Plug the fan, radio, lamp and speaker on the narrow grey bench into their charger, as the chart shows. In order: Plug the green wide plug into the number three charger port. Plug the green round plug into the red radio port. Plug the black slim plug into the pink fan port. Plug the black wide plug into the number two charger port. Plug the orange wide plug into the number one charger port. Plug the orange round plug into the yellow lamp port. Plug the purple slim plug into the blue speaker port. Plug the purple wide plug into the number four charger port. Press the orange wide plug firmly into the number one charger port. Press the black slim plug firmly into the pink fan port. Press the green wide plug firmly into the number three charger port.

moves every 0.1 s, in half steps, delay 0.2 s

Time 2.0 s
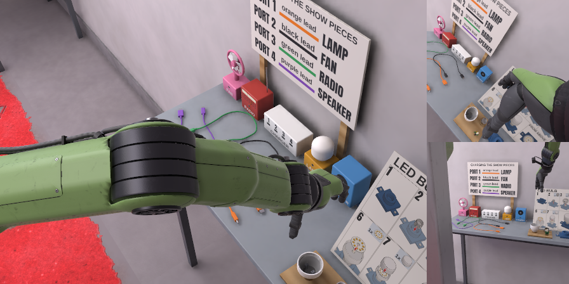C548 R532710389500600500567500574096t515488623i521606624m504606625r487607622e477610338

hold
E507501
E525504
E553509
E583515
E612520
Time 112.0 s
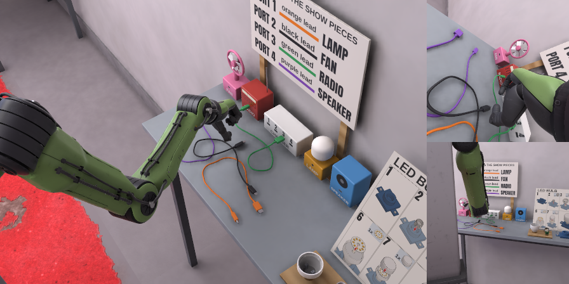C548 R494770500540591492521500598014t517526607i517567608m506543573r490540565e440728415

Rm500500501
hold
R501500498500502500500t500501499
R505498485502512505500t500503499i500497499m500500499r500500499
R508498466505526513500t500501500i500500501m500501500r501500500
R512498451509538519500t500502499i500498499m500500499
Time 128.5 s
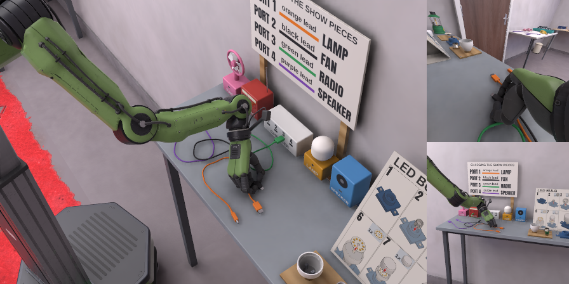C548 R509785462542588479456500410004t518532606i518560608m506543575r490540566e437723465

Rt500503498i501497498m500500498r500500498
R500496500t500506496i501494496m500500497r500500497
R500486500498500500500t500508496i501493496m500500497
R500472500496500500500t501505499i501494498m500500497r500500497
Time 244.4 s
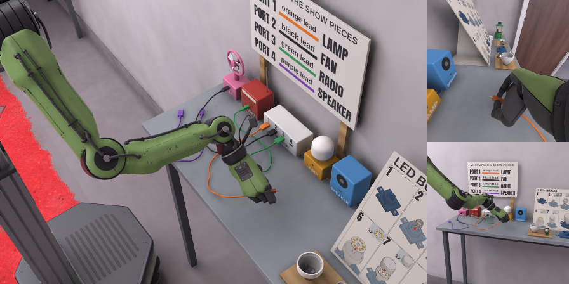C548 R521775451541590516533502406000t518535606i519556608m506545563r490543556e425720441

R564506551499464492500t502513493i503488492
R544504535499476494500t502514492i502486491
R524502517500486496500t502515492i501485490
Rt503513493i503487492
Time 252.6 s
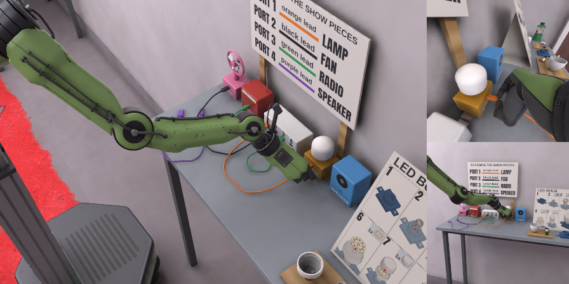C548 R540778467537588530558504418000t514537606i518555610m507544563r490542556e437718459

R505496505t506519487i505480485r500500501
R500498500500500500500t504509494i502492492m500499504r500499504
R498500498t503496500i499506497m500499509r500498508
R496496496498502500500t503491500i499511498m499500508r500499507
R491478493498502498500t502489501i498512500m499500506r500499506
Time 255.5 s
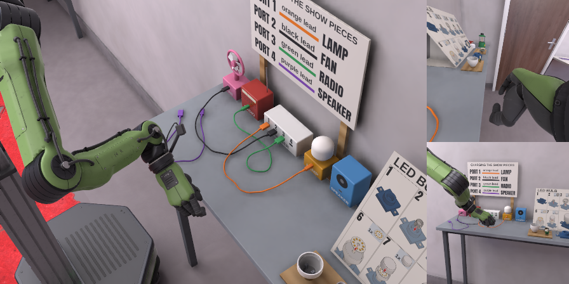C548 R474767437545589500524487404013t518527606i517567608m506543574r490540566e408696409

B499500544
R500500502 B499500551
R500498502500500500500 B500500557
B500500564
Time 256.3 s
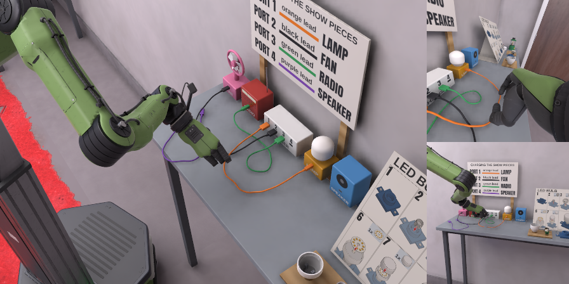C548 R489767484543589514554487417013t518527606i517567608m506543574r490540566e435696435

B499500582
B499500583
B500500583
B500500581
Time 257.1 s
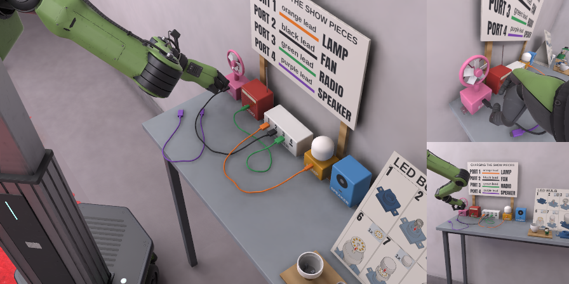C548 R480767554531589533587487451013t518527606i517567608m506543574r490540566e455697486

B500500559
B500500552
B499500545
R500500497 B499500537
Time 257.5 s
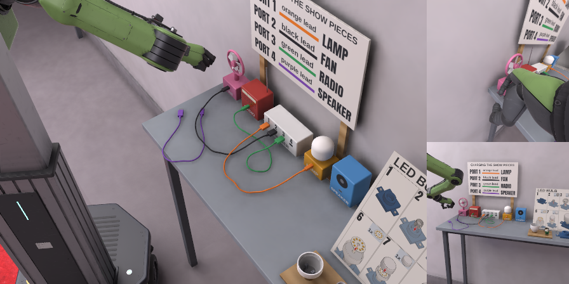C548 R469767578525589538594487468013t518527606i517567608m506543574r490540566e456697507

B500500528
B500500519
R500500500 B500500510
R501500497 B498500504
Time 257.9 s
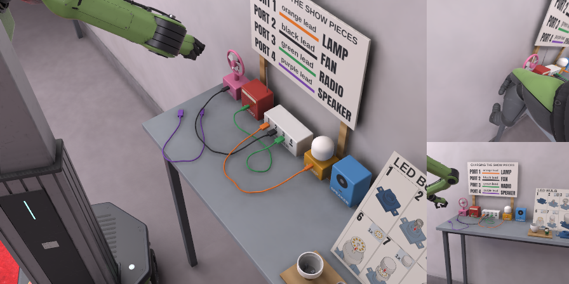C548 R461767589521589540596487476013t518527606i517567608m506543574r490540566e456696517

B493500503
B484500507
B475500512
B467500516
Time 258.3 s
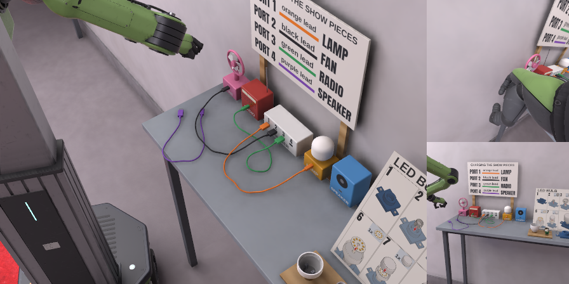C548 R461767588521589540597487478013t518527606i517567608m506543574r490540566e456696515

B459499520
R499498498 B452499524
R500498500 B446499525
B441499527
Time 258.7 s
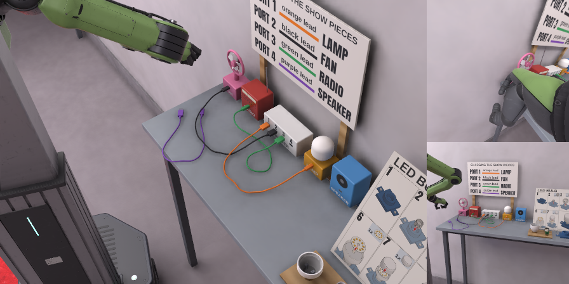C548 R459767578518589541598487484013t518527606i517567608m506543574r490540566e458696505

B436498531
B432498533
B430498532
B429498533
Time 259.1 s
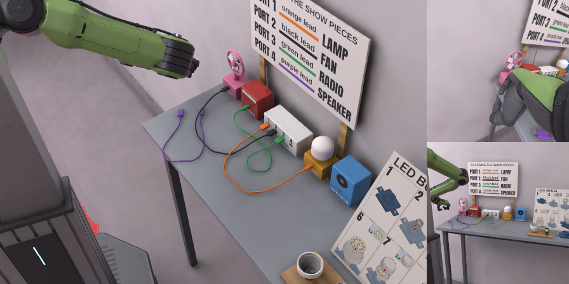C548 R457767561515589543599487492013t518527606i517567608m506543574r490540566e463696489

B429498534
B430498533
B432498532
B435498531
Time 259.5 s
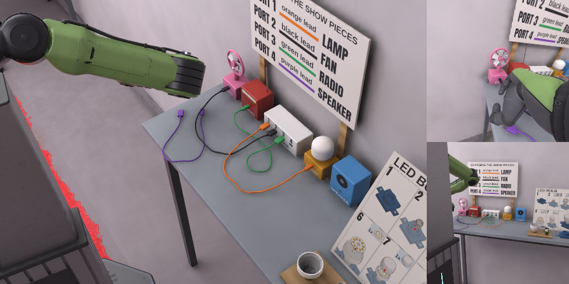C548 R457767543510589544599487502013t518527606i517567608m506543574r490540566e471696472

B439498528
B443498526
B449499523
B456499519
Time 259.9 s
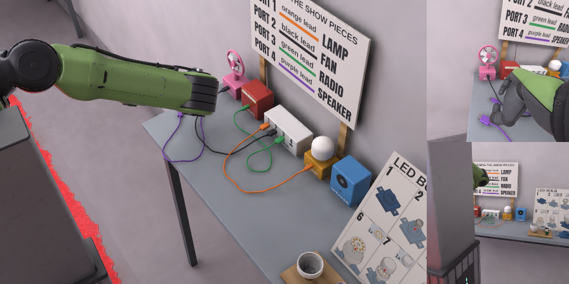C548 R459767527506589545599487511013t518527606i517567608m506543574r490540566e478696457

B464499517
R498502502 B472499514
B480499509
B488500504
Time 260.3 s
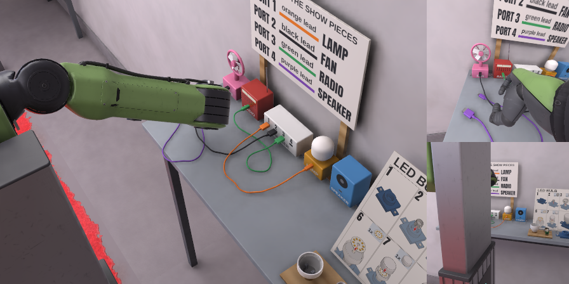C548 R461767517504589545598487516013t518527606i517567608m506543574r490540566e484696449

hold
hold
hold
hold
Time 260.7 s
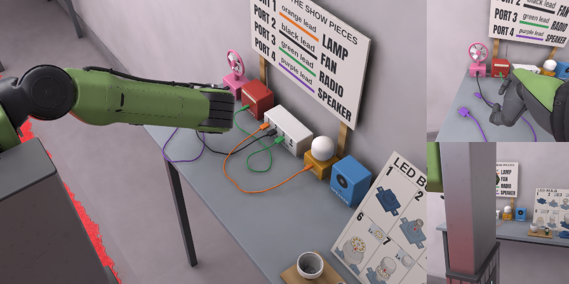C548 R462767515504589545598487517013t518527606i517567608m506543574r490540566e485696447

hold
hold
R515516526507512505500
R527532550512526510500
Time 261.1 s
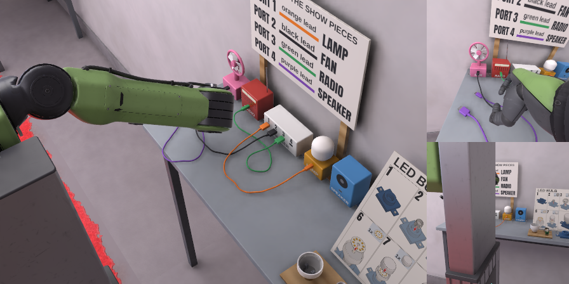C548 R461767515504589545598487517013t518527606i517567608m506543574r490540566e485696447

R530536556512528510500
R524530549510524509500
R515516528505514505500
hold
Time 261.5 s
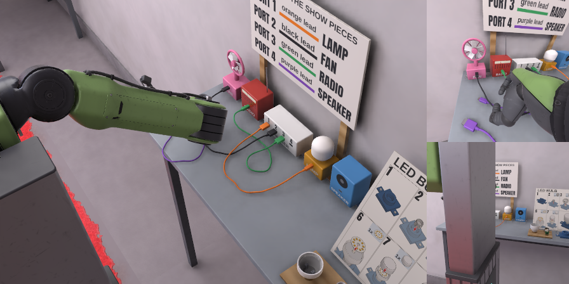C548 R467774526506586551600494498013t518527606i517567608m506543574r490540566e478707447

hold
hold
hold
hold
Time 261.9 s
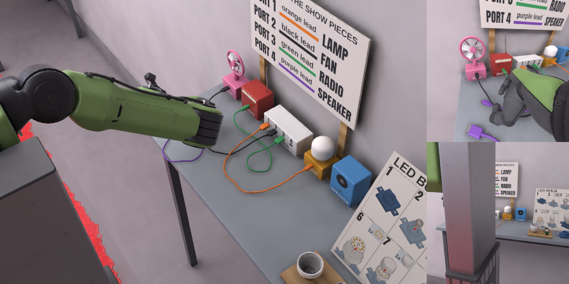C548 R468775527507585552600494496013t518527606i517567608m506543574r490540566e477707448

R499500516507504507500t500501500i500498500
R499502531514508510500t500503499i501496499m500500498r500500498
R499506541508508509500t500501500i500499500m500501500r500500499
R500508547t500499500r500500501
R501512544496500501500m500500501r500500501
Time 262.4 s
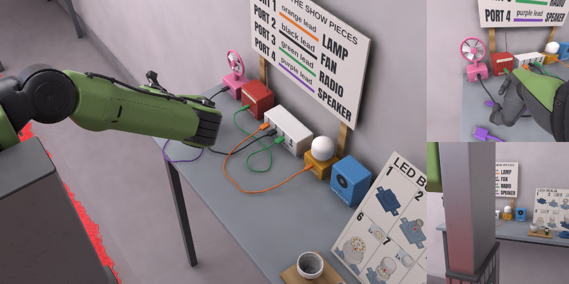C548 R468775531505583556600499492010t518529606i518565607m506543573r490540565e475710450

R502518536494498501500t500499500
R504522524492500501500
R506524511492500501500
R508522501494500501500
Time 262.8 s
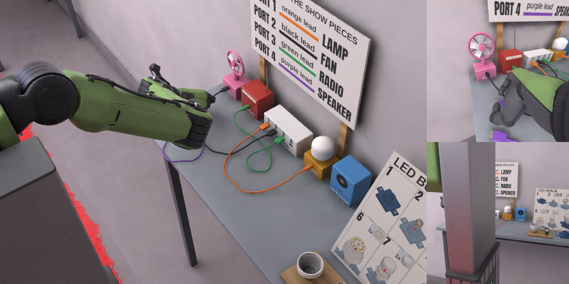C548 R468779540504584553600500492012t518528606i517566608m506543574r490540566e469715454

R510518496
R509516494498500500500
R507514491498500500500
R502508486
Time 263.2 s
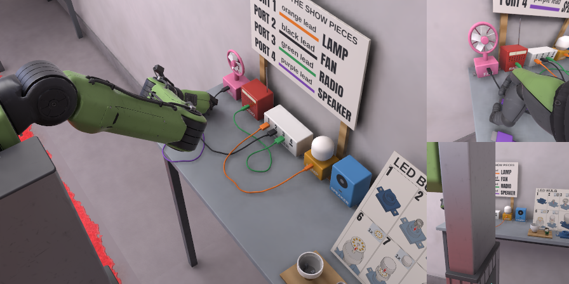C548 R470783540504586550600500492012t518528606i517566608m506543574r490540566e467716454

R501504480
R500502476
R500504476
R499504482
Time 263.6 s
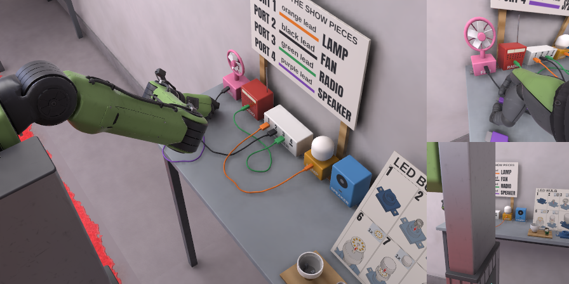C548 R470785537504587550600500492012t518528606i518566608m506543574r490540566e468716452

R498504490
R499504494
Ri499500500r500499500
hold
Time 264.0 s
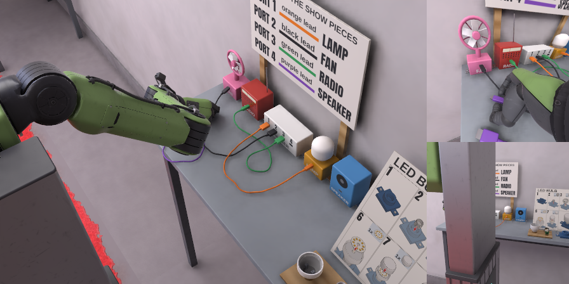C548 R470785535504587550600500492012t518528606i518566608m506543574r490540566e469715450

hold
R501502494t500505500i500495500
hold
Rr500501500
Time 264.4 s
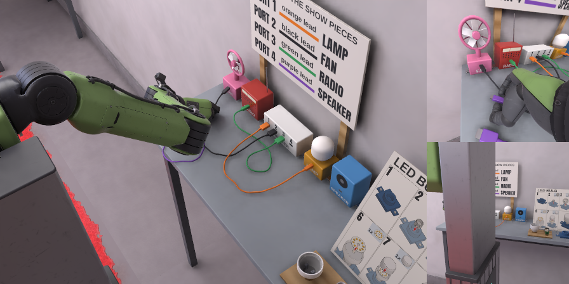C548 R470785535504587550600500492012t518528606i518566608m506543574r490540566e470715450

R499500496i501495500
Ri501495500
Rt500501500i501495500
R500496498502500500500t500502500i500495499
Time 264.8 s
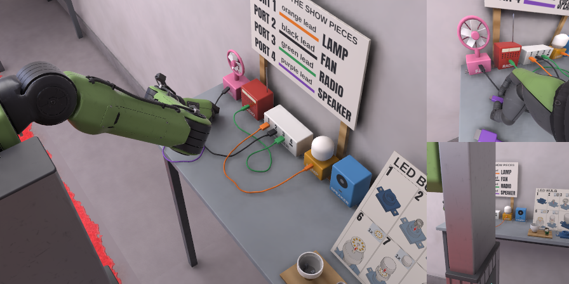C548 R471785534504587550600500492005t518533606i518562608m506543574r490540566e470715450

R498488498504502499500t500503500i500494499
R490482500504504499500t500499500i500499499
R480480501502508500500t500503498i500496498m500500499r500500499
R470480501498514500500t501508496i502492496m500500497r500500497
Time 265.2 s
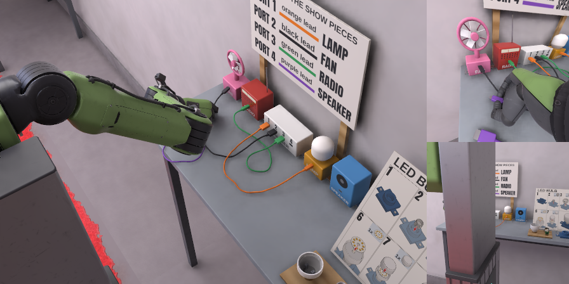C548 R470784534505586551600500491002t518534607i518558609m506543574r490541566e471714450

R463482498496518501500t501510495i502490495
R460484492494520501500m500500497r500500497
R463484488494522503500t501510496m500500497r500500497
R471486487496522503500m500500497
